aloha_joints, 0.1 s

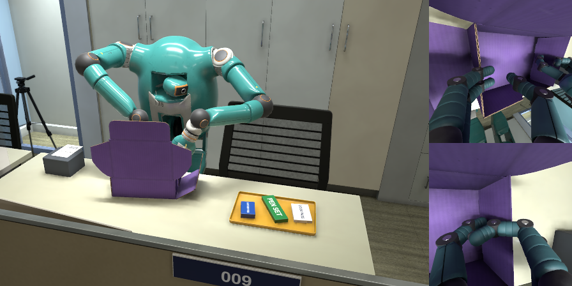R joints 109 31 -112 89 -108 68 -10, 549 -102 54, 36 -30 -88, 9 -93 35, 9, tips 0 -32 142, 12 -22 91, -12 11 141. L joints 64 51 -49 96 -98 68 -37, 516 97 85, 10 -48 -87, 6 -87 49, 20, tips 0 19 146, 12 -18 147, -12 -18 147. Torso joints 452. Base. Camera 1747 441 762, -90 -13 -41, -15 99 2
[1.124, 0.890, -0.848, 1.668, -1.703, 1.182, -0.638, 0.16, 0.000, 0.019, 0.146, 0.012, -0.018, 0.147, -0.012, -0.018, 0.147, 1.907, 0.550, -1.951, 1.548, -1.882, 1.193, -0.183, 0.07, 0.000, -0.032, 0.142, 0.012, -0.022, 0.091, -0.012, 0.011, 0.141, 0.452, 0.000, 0.000, 0.000]

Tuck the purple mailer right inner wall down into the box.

[1.118, 0.882, -0.850, 1.649, -1.696, 1.177, -0.653, 0.21, 0.000, 0.019, 0.146, 0.012, -0.031, 0.150, -0.012, -0.019, 0.147, 1.904, 0.451, -1.993, 1.460, -1.867, 1.287, -0.203, 0.00, 0.000, -0.028, 0.141, 0.012, -0.019, 0.101, -0.012, -0.010, 0.130, 0.450, 0.000, 0.000, 0.000]
